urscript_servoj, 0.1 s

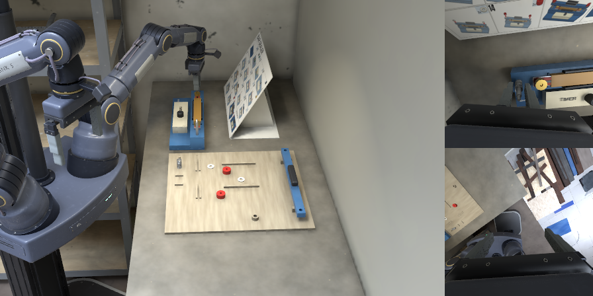R joints -19 8 3 64 -21 115 14, 380 -229 521, 0 0 -100, 0 -100 0, 110. L joints 86 50 -10 39 9 72 -75, 67 815 92, 0 0 -100, 31 -95 0, 24. Torso joints 594. Base. Camera 1055 -919 1138, -37 74 -56, 89 45 0
servoj([-0.3329, 0.1383, 0.0517, 1.1154, -0.3641, 1.9987, 0.2506]) # right
rq_move(0) # right
servoj([1.4994, 0.8669, -0.1810, 0.6743, 0.1583, 1.2603, -1.3044]) # left
rq_move(200) # left
set_torso([0.594])
set_base([0.000, 0.000, 0.0000])

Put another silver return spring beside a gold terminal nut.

servoj([1.4955, 0.8142, -0.1835, 0.6740, 0.1531, 1.3117, -1.3011]) # left
set_base([0.000, 0.000, -0.0002])
